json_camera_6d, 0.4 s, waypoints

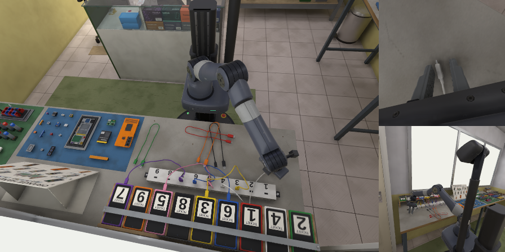R 372 188 901, 35 31 88, 60 65 -47, 28. Base. Camera 908, -8 -54 -84
{"arm": {"position": [0.372, 0.188, 0.901], "rotation": [0.719, -0.694, -0.034, 0.603, 0.648, -0.466], "gripper": 0.028}, "base": [0.000, 0.000, 0.000]}

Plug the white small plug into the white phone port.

{"arm": {"position": [0.381, 0.196, 0.890], "rotation": [0.719, -0.694, -0.034, 0.603, 0.647, -0.467], "gripper": 0.028}, "base": [0.000, 0.000, 0.000]}
